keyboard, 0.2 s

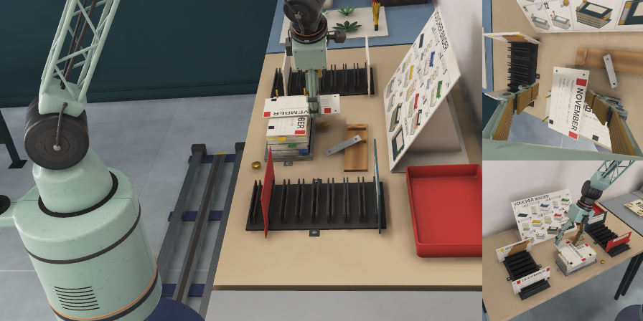R 94 819 1507, 4 92 39, -13 39 -91, 126. Camera 942, -8 56 83, 99 13 0

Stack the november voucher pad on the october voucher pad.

> d4 f11 w2 k7 q1 j1
